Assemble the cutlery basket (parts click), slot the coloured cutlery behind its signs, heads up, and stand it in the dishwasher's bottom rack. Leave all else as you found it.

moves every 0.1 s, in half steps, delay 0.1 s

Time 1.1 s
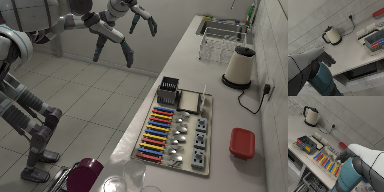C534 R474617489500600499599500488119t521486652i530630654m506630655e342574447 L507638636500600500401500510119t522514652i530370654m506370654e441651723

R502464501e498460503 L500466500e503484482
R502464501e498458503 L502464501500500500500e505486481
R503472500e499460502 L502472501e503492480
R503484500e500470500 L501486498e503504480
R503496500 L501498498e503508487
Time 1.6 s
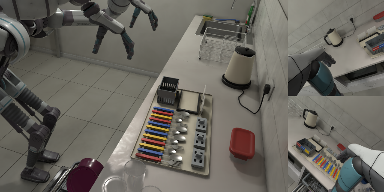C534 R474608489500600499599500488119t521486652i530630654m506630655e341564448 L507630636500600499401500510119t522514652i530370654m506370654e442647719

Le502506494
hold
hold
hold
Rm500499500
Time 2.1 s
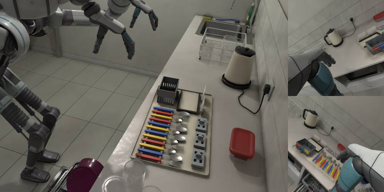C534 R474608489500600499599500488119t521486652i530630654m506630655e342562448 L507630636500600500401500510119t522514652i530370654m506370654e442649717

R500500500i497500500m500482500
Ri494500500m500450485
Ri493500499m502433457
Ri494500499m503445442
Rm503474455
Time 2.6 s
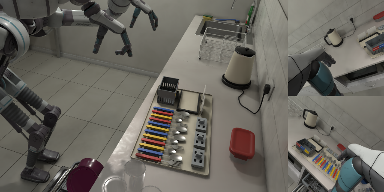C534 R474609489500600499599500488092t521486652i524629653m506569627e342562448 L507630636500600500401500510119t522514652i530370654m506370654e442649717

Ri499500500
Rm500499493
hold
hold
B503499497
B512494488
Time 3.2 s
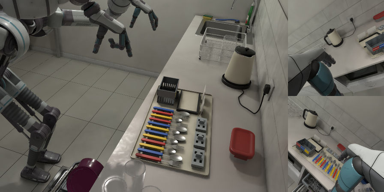C534 R474608489500600499599500488085t521486652i522629653m508555593e342562448 L507630636500600500401500510119t522514652i530370654m506370654e442649717

B526486475
B539478462
B548473453
B551471450
L501500496502500501500 B548473453
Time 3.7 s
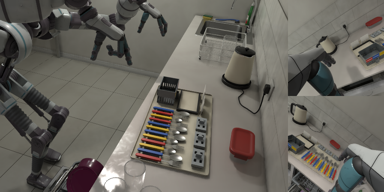C534 R475608465500600499598500478085t521486652i522629653m508555593e339562437 L523630607500600499402500520119t522514652i530370654m506370654e466649694

B540477460
B528484471
B514492485
L495496509
hold
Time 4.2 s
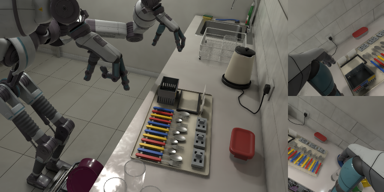C534 R474609431500600500594500466085t521486652i522629653m508555593e335562422 L539631566499600501405499533119t522514652i530370654m506370654e494648661

hold
hold
hold
hold
hold
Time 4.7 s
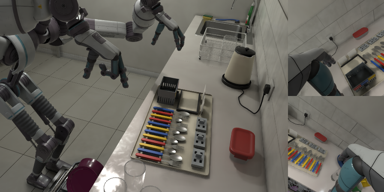C534 R473608433500600499594500466085t521486652i522629653m508555593e335562423 L538630568500600500405500532119t522514652i530370654m506370654e493649662

hold
hold
hold
hold
hold
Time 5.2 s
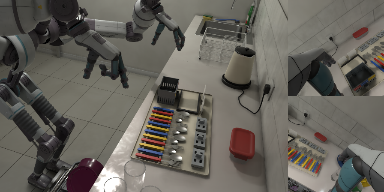C534 R473608433500600499594500466085t521486652i522629653m508555593e335562422 L538630568500600500405500532119t522514652i530370654m506370654e493648662

hold
hold
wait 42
R498500499
R497498498
R495496494500502500500
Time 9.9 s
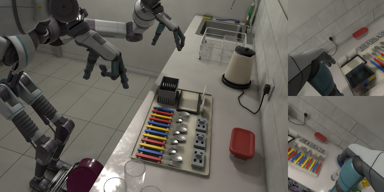C534 R473608433500600499594500466085t521486652i522629653m508555593e335562422 L538630568500600500405500532119t522514652i530370654m506370654e493648662

R493496492501502498500
R492494491501502498500
R489494489501502498500e486502502
R485492486501504498500e483500502
R484490485501504498500e480504500
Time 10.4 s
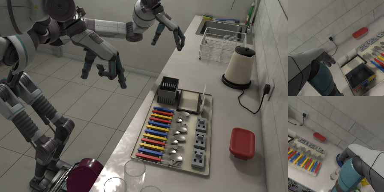C534 R471607430501600500593499465085t521486652i522629653m508555593e332563422 L538630568500600500405500532119t522514652i530370654m506370654e493649662

R482490484502504497500e480508497
R480492480504504498500e477510497
R479490479504506498500e476510499
R476488479502506497500e476510499
R474488478502506497500e471512498
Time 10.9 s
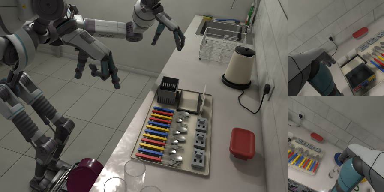C534 R466605426503600503592498461085t521486652i522629653m508555593e327565422 L538630568500600500405500533119t522514652i530370654m506370654e493649662

R471488478504506498500e471514498
R471490475504506498500e471516498
R471490475505506496500e470518497
R470490477505506496500e470520497
R467490477505506496500e470522497
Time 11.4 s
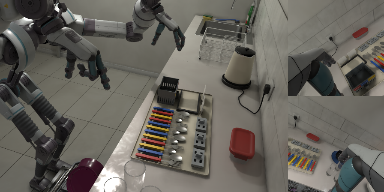C534 R459602420507600506590497456085t521486652i522629653m508555593e319570421 L538630568500600500405500533119t522514652i530370654m506370654e493648662

R467490477505504496500e470524497
R467492477508504496500e470526497
R469494478508506496500e471528495
R469494478508506496500e471530495
R469496478505504496500e471530495
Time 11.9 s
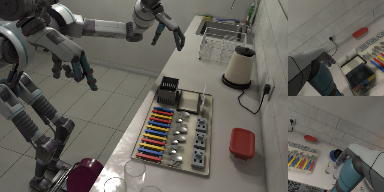C534 R451600414511599512587496451085t521486652i522629653m508555593e310577420 L538630568500600500405500533119t522514652i530370654m506370654e493649662

R469498478507504498500e474532495
R469498478508504496500e474534495
R469500478508502496500e478538493
R469500481507502498500e480538493
R471502482507502498500e483538492
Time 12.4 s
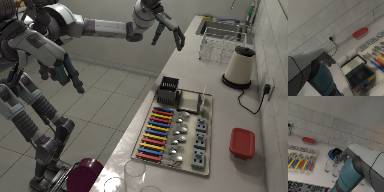C534 R443599409516597519585496448085t521486652i522629653m508555593e303587418 L538630568500600500405500533119t522514652i530370654m506370654e493649662

R475504483507500498500
R475504486507498498500
R477506487507498498500
R480506490507498498500e496538492
R483506492507498498500e500540490
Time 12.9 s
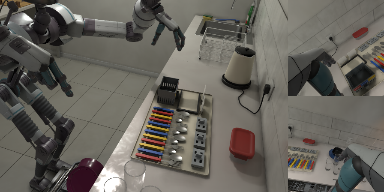C534 R436600405519595525585497448085t521486652i522629653m508555593e299598416 L538630568500600500405500533119t522514652i530370654m506370654e493648662

R488506496507496498500e503538490
R491506498506496499500e507540488
R494506501506494499500e510542487
R495504504506494499500e515540487
R498504506506492499500e518540486
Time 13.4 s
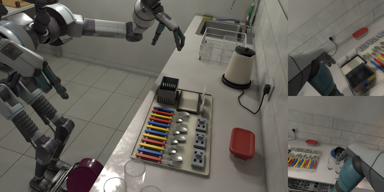C534 R433601405520593531587498450085t521486652i522629653m508555593e300609413 L538630568500600500405500532119t522514652i530370654m506370654e493648662

R501502508504492498500e520534487
R505502509504492498500e527536485
R506498512504490498500e529534485
R509498515503490500500e531528486
R511496516503490500500e534522486
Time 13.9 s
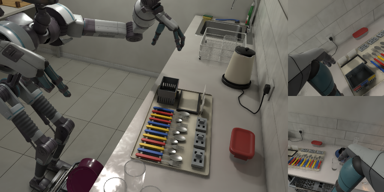C534 R433601407519591537590498457085t521486652i522629653m508555593e305618409 L538630568500600500405500532119t522514652i530370654m506370654e493648662

R511496519503490500500e534520486
R513492520500488500500e537520488
R513490523500488500500e540516488
R515486524500488500500e540512490
R516486525500488500500e539506489 Le500498503
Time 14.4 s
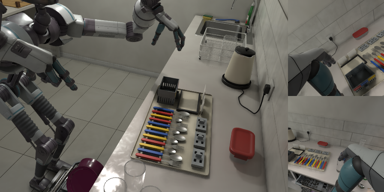C534 R436600412516591539594498466085t521486652i522629653m508555593e314623406 L538630568500600500405500532119t522514652i530370654m506370654e493648662

R520486523497488500500e540502493
R533484523497488500500e557502488
R559490518494490501500e575500487
R585508507e585498487 Le501504496
R600516498496498502500e591498490
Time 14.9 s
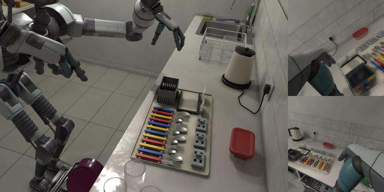C534 R444597418512591539597498476085t521486652i522629653m508555593e327624403 L538630568500600500405500533119t522514652i530370654m506370654e493648662

R604520496495500504500e592496492
R604522499495502504500e591494497
R600522504493502502500e586490500
R598520507490502503500e580490504
R594518509490502503500e578488507
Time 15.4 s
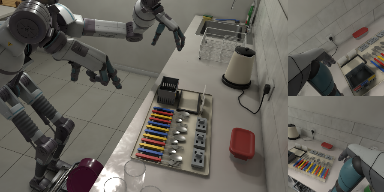C534 R470602417508593535597501476085t521486652i522629653m508555593e352623402 L538630568500600500405500532119t522514652i530370654m506370654e493649662

R591520512490502503500e574486509
R587518514489502501500
R581516517488502503500
R577514519488502503500e565486514
R573512521489502501500e559484515
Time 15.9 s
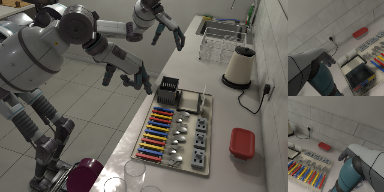C534 R494607420504596527597503475085t521486652i522629653m508555593e372619405 L538630568500600500405500532119t522514652i530370654m506370654e493649662

R568510520487502500500e555482520
R563512520486502502500e551482519
R558508520489502501500e551484519
R555508520489502501500e545484520
R551504519489500501500
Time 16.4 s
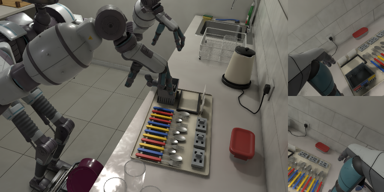C534 R511610425502599517596503474085t521486652i522629653m508555593e388615410 L538630568500600500405500533119t522514652i530370654m506370654e493649662

R544504519489500501500
R541500519490502500500
R538502516490502500500
R532502514490500500500e526484515
R527502514493500500500e519486512
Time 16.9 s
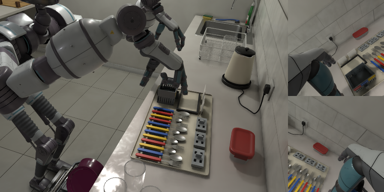C534 R523610429500600508596502472085t521486652i522629653m508555593e399611415 L538630568500600500405500532119t522514652i530370654m506370654e493649661

R524502511493502500500e519486512
R521502509493500500500
R517500508494500501500
R514498508
R511500506497500500500
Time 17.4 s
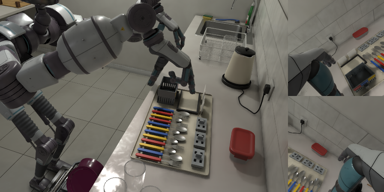C534 R529611432500600501596501472085t521486652i522629653m508555593e404608418 L538630568500600500405500532119t522514652i530370654m506370654e493649662

R506502502
hold
R500500500
hold
hold
hold
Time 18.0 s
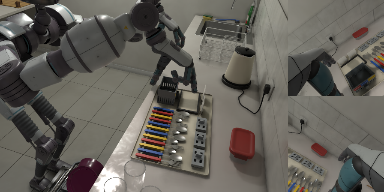C534 R531611433500600500596500472085t521486652i522629653m508555593e405607419 L538630568500600500405500532119t522514652i530370654m506370654e493649662

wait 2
R506510499t500503501i500490502 L507504498t500497501i500503501m500503500e499490504
R511520499t500507502i500487502 L515510494503500500500t500494501i500507501m500507500e500482507
R518534499t500510501i500485501 L524518488507498498500t500490501i500510501m500510500e501474508
R524542501t500511501i500488500 L531524486507498498500t500489501i500510500m500511500e501470508
R527548501t500511500i500489500 L535524484507498498500t500489500i500509500m500511500e501468508
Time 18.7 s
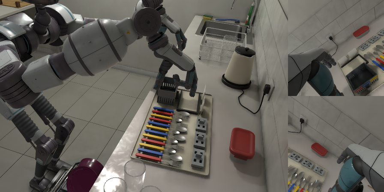C534 R533615433500600500596500472069t522495654i522614655m508555593e406609419 L542633566501600503405500532106t522505653i530380655m506378654e493646663

R527546501t500510500i500490500 L534522486505498496500t500489500i500510500m500511500e504480495
R526546500t500510500i500489500 L534524486505498496500t500490500i500511500m500511500e505496486
R526546500498498499500t500510500i500489500 L532524484505498496500t500490500i500511500m500511500
R526548500t500510500i500489500 L534524486507498498500t500489500i500510500m500511500
R526546500t500509499i501489500 L533526483508498496500t500490500i500510500m500511500
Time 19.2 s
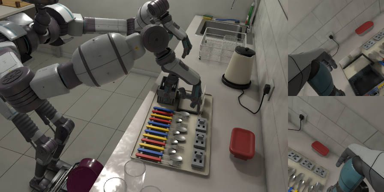C534 R540628432500600499596500473045t522510654i522597655m508555593e410614420 L551639562502600509405500530073t522490654i530396655m506395654e494641661

R526546500501500498500t500509499i501490500 L533524483508498496500t500491500i500511500m500511500
R526546500t500510500i500495500 L532524484505498496500t500491500i500511500m500512500
R527546501t500510500i500496500 L532524484505500496500t500491500i500511500m500512500
R526546502500498500500t500510500e514516508 L534524486508500496500t500491500i500511500m500511500
R526546502t500501500i500496500e514514508 L534524486508498496500t500490500i500511500m500510500
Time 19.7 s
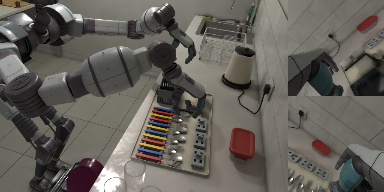C534 R547640432500600500596500473025t522525653i523587655m508555593e413620422 L560646558504599515404500529042t522475654i530412655m506413655e496642655

R526546500t500507499i501489498m500500497e514514508 L535524484507498498500t500489500i500506500m500505500
R526548500t500501500i499500500m500500501 L533526483507498498500t500499499i500503499m500501499
R526544500t500501500i500502500m500500501 L535524484506498495500t500492498i500508498m500504499
R527546501t500501501i499506501 L532522484506498495500t499499500i500502500m500502500
R526546500 L531524486507498498500t500497501e504496478
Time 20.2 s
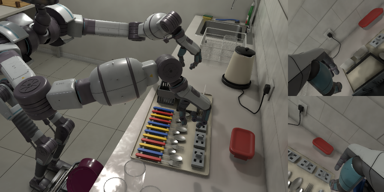C534 R554652432500600500597500474020t522529653i523584655m508555593e418624425 L569652555506597522404500527022t522465652i530424654m506421654e498643647

R526548500t500502500 L532524484507498498500t500501500
R526544500498498499500 L535522484506500495500t501491498i500505498m500503499
R526548500 L534526486506500495500t500498500i500499500m499500500
R527546501 L534524486507498498500m500499500
R527546501501500498500 L533524483507498498500
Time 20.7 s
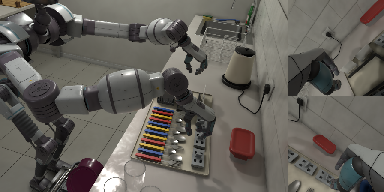C534 R561664432500600500597500475018t522531653i523585655m508555593e422629428 L578658551508596528403501526016t522460653i530424654m506423654e500643641

R526546500 L533524483508498496500
R526546500e518514516 L532524484506498495500
R524544501498498499500e518512516 L532524484505498496500
R520536500e516514515 L534524486507500498500
R514526501e510508510 L534524486508500496500
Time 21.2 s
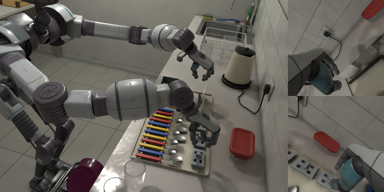C534 R567676432500600500597500476018t522531653i523585655m508555593e428634433 L587665547509593535403501524020t522462653i530422655m506421654e501643632

R508514499e504504505 L533524483508498496500
L532524484505498496500e500510464
L525518487505500496500
L519516492
L510506497502500497500
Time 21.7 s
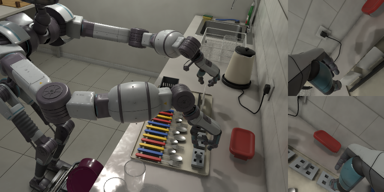C534 R569679432500600500597500476018t522531653i523585655m508555593e429635435 L595670544511591540403501523020t522462653i530422655m506421654e501644622

hold
L500500500
hold
L498504499499500502500
L500514497501500506500
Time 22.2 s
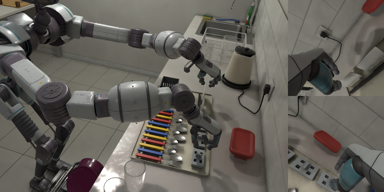C534 R569679432500600500597500476018t522531653i523585655m508555593e429635435 L596671544511590541403502523020t522462653i530422655m506421654e501644621

L500528497501502508500
L500538497501502508500
L500540500
L501532498
L500522500
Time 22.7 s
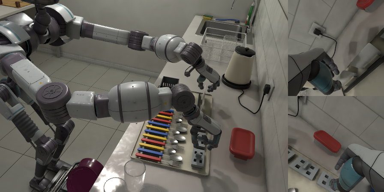C534 R569679432500600500597500476018t522531653i523585655m508555593e429635435 L595679543507591541403496524020t522462653i530422655m506421654e501647619

L500510500
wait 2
Lt500498500i500502500m500501500
Lt500495500i500505500m500504500
Lt500495500i500505500
Lt500495500i500505500m500505500
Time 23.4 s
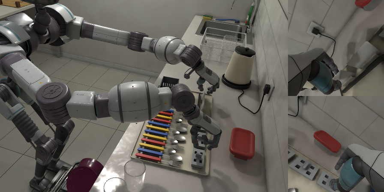C534 R569679432500600500597500476018t522531653i523585655m508555593e429635435 L595681543507591541403497524017t522460653i530424655m506423654e500648619

Lt500495500i500505500m500505500
Lt500495500i500505500m500505500
Lt500495500i500506500m500505500
Lt500495500i500506500m500505500
Lt500499500i500503500m500505500
